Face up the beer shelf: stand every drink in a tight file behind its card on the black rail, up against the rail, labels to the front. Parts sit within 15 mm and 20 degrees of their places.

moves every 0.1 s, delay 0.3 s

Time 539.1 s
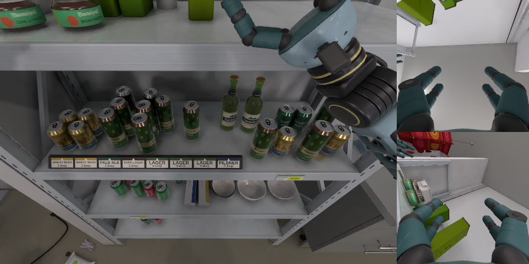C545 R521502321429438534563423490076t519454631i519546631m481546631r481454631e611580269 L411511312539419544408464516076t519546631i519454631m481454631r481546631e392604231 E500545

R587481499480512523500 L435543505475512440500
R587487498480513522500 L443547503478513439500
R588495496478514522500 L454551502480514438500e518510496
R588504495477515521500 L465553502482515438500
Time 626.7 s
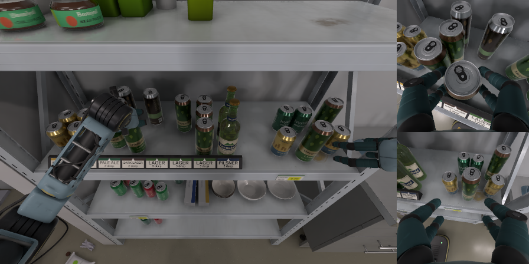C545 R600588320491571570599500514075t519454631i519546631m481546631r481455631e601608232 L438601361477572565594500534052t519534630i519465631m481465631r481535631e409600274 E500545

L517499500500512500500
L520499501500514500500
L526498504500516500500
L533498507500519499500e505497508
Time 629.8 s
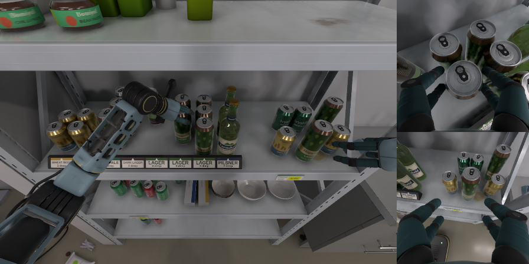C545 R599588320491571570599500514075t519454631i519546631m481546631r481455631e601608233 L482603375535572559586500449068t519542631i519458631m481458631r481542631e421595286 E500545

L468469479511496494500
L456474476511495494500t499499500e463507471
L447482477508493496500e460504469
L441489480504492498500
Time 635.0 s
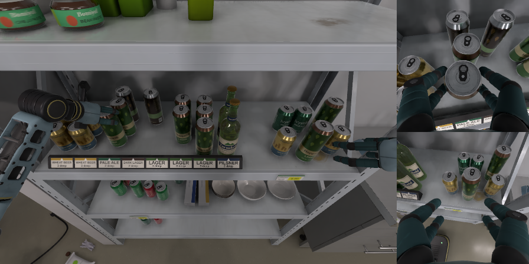C545 R600588320491571570599500514075t519454631i519546631m481546631r481455631e601608232 L417601369512572568598500483053t519535631i519466631m481465631r481535631e392593264 E500545

L515495485500498500500
L520493482500497500500
L522489482500497500500
L529482482500496500500
L536476482500495500500
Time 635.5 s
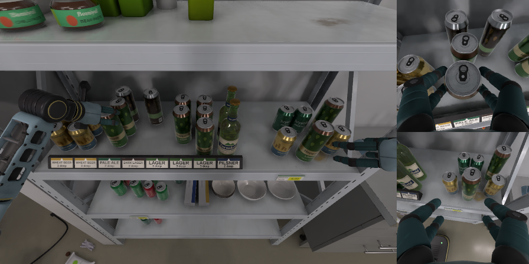C545 R600588320491571570599500514075t519454631i519546631m481546631r481455631e602608232 L419601368511572568599500484053t519535631i519466631m481465631r481535631e392593263 E500545

L544478482500495500500
L550484483500496500500
L556491484500496500500e524505523
L560495484500496500500e529505525
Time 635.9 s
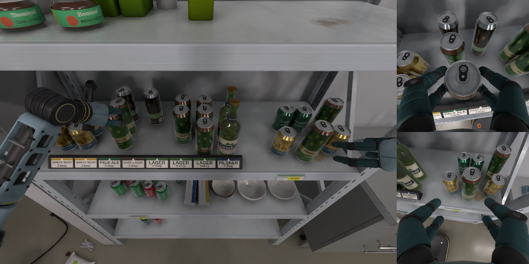C545 R600588320491571570599500514075t519454631i519546631m481546631r481455631e601608233 L427596362508572569599500488053t519535631i519466631m481465631r481535631e394594265 E500545

L563497485500495500500e534505527
L564497486500496499500
L564497490500496499500
L563498494500497499500
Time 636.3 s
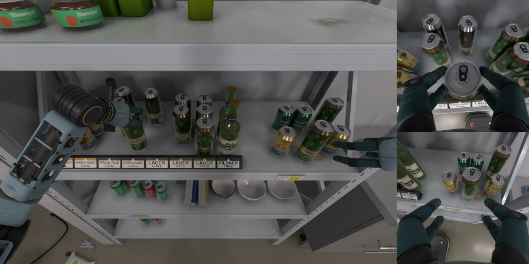C545 R600588320491571570599500514075t519454631i519546631m481546631r481455631e601608232 L442593358504572569600501493053t519535630i519466631m481465631r481535631e401596272 E500545

L558498500501497500500
L551498505501497500500
L538499507e531493516
L524503506500499499500
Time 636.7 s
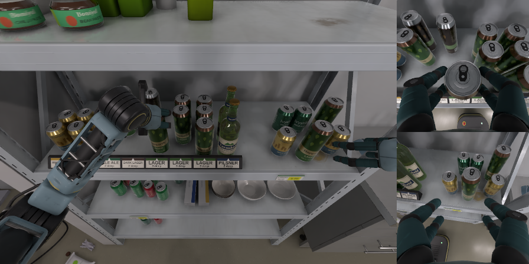C545 R600588320491571570599500513075t519454631i519546631m481546631r481455631e601608232 L466593354500573569600500500053t519535630i519466631m481465631r481535631e415597281 E500545

L511509504
L503515501
L500520498
L499522496
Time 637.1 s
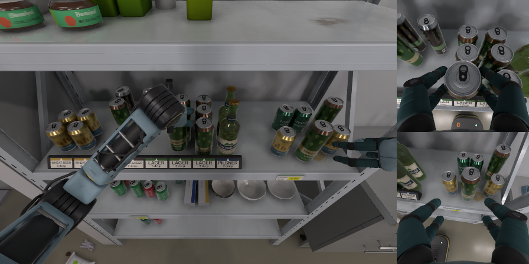C545 R599588320491571570599500514075t519454631i519546631m481546631r481455631e600608232 L481593357498572569600501503053t519535630i519466631m481465631r481535631e426596287 E500545

L499519496
L499515497
L499508498
hold
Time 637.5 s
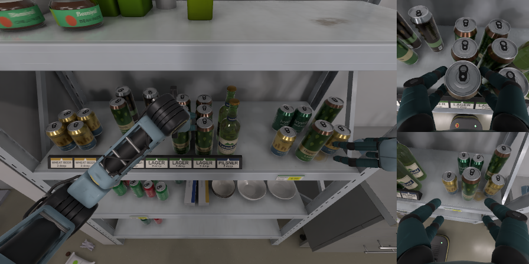C545 R599588320491571570599500514075t519454631i519546631m481546631r481455631e601608232 L483599357498572569600500502053t519535630i519466631m481465631r481535631e427598285 E500545

hold
L498501498
hold
hold
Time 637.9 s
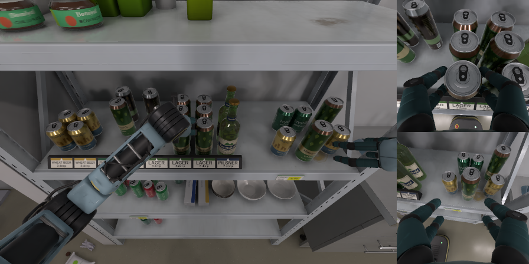C545 R599588320491571570599500514075t519454631i519546631m481546631r481455631e601608233 L483603357498572569600500502053t519535630i519466631m481465631r481535631e426600283 E500545

L498502499500499500500t500492499i501514498m501514498r501486498
L498501499t499500500i500499500m500499500r500499500
Lt500502500i500498500m500498500r500502500
Lt500504500i500496500m500496500r500504500
L499500499t500507500i500493500m500493500r500508500
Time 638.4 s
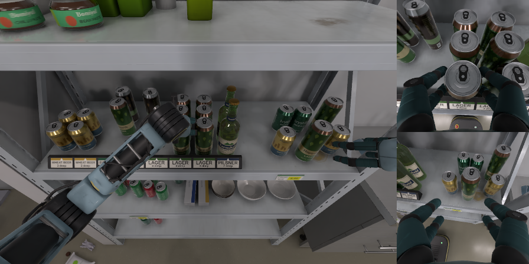C545 R599588320491571570599500514075t519454631i519546631m481546631r481455631e601608233 L482603357498572569600500503053t519535630i519465631m481465631r481535631e426600283 E500545

L499498498t500507500i500492500
L500491496t500506500i500495500r500504500
L500483492t500502501m500498500e501493506
L498472488501500500500t500499501e501490508
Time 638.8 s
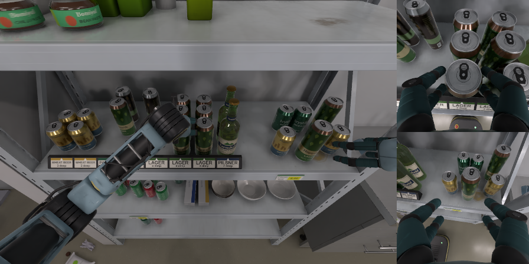C545 R599588320491571570599500514075t519454631i519546631m481546631r481455631e601608233 L482603357498572569600500503063t519540631i519461631m481461631r481539631e426600283 E500545

L494465484501499501500e500489509
L485466483502496501500e497492506
L475473484502494500500e491494503
L460482490502490500500
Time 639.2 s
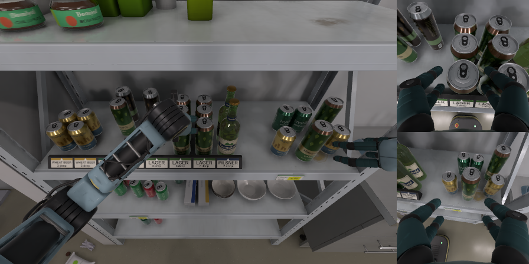C545 R599588320491571570599500514075t519454631i519546631m481546631r481455631e601608233 L483599355498572569600500503072t519545631i519456631m481457631r481543631e426599285 E500545

L448490496502487500500
L439496501502484501500
L435499503502483501500e469500486
L433500504503483501500e467498484
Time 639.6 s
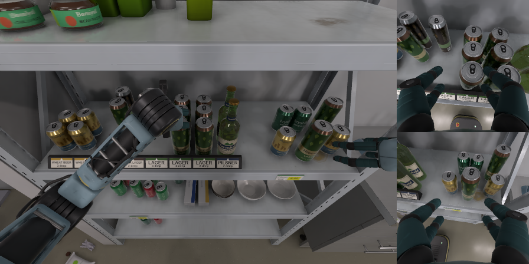C545 R599588320490571570599500514075t519454631i519546631m481546631r481455631e601608233 L476589351494570571600500509071t519543632i519456631m481457631r481543631e423596286 E500545

L432500504503483501500e467497483
L433500504504483502500e470497482
L433500504504483502500e472497482
L434499505504483503500e474496482
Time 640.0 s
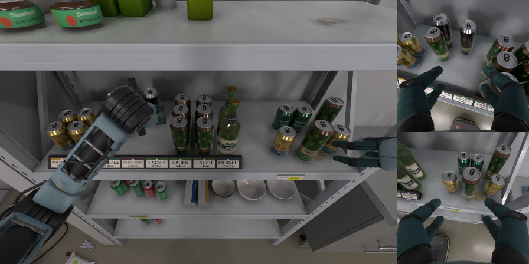C545 R599588320490571570599500514075t519454631i519546631m481546631r481455631e601608233 L455588352481568570596500527071t519543632i519456631m481457631r481543631e414597281 E500545

L434500504504483503500e475495483
L434500505505483503500e477494483
L434500504505483504500e479494484
L437500504505484504500e482493486
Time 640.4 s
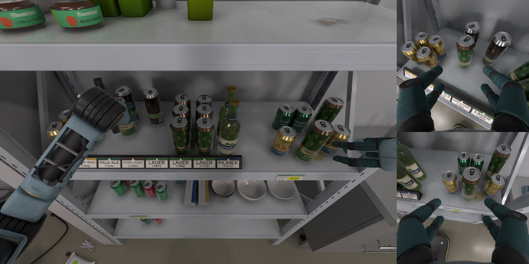C545 R600588320490571570599500514075t519454631i519546631m481546631r481455631e601608233 L432588354466565568589500545071t519543632i519456631m481457631r481543631e403596275 E500545

L442500504504485504500e485493488
L454500503503488503500
L466499502502491502500
L480499500
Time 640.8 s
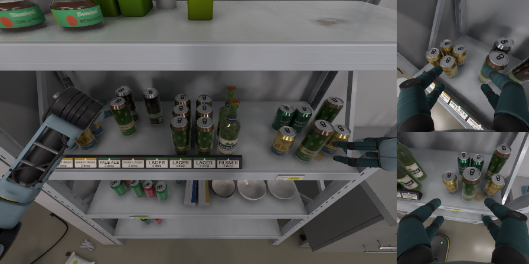C545 R600588320490571570599500514075t519454631i519546631m481546631r481455631e601608233 L410588356451560563579500561071t519543632i519456631m481457631r481543631e396594269 E500545

hold
hold
hold
hold
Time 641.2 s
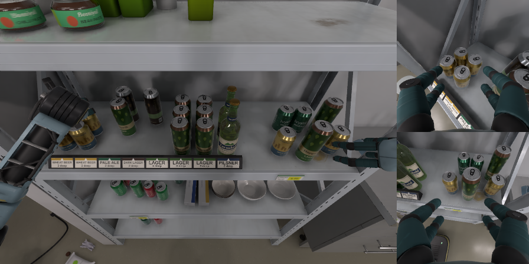C545 R600588320491571570599500514075t519454631i519546631m481546631r481455631e601608233 L398589357443557559572500569071t519543632i519456631m481457631r481543631e393593267 E500545

L496506503499500498500
L491513508498499497500
L485523513496499495500
L482531517494500494500
L481537517494500494500
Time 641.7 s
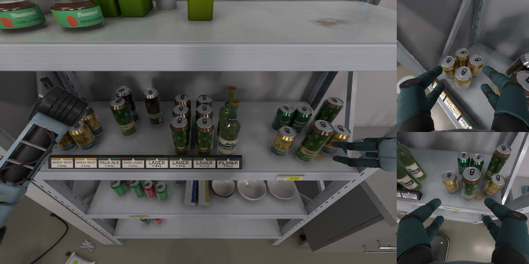C545 R600588320491571570599500514075t519454631i519546631m481546631r481455631e601608233 L396589357442557558571501570071t519543632i519456631m481457631r481543631e393593267 E500545

L482540516494500494500e503503502
L485542513496500495500e503504501
L487542510497500496500e504505500
L491536507498500497500e504505499
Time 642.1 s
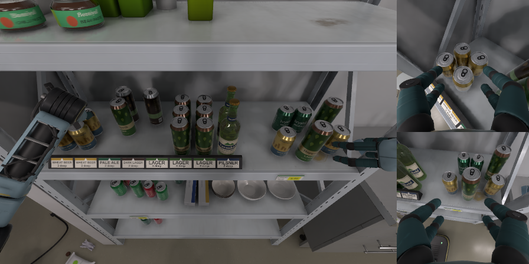C545 R600588320491571570599500514075t519454631i519546631m481546631r481455631e601608233 L391599363446564554571500571071t519543632i519456631m481457631r481543631e395594267 E500545

L494528504498501498500
L497516501
hold
L500502499
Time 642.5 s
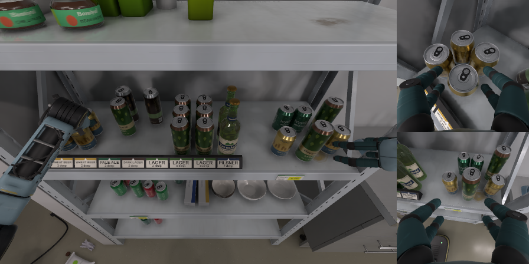C545 R600588320491571570599500514075t519454631i519546631m481546631r481455631e601608233 L386611367449569551570500571071t519543632i519456631m481457631r481543631e396595267 E500545

hold
hold
hold
hold
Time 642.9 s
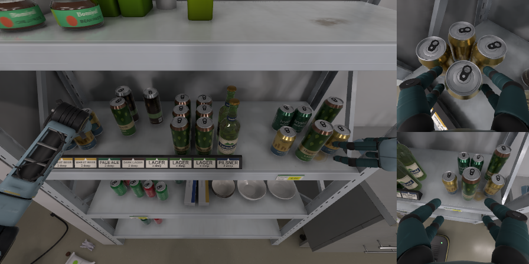C545 R600588320491571570599500514075t519454631i519546631m481546631r481455631e601608233 L385617368450571550571500570070t519543632i519457631m481457631r481543631e396596267 E500545

L499500500
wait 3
Lt500495500i500506500m500506500r500494500
Lt500489500i500512500m500512500r500488500
Lt500489500
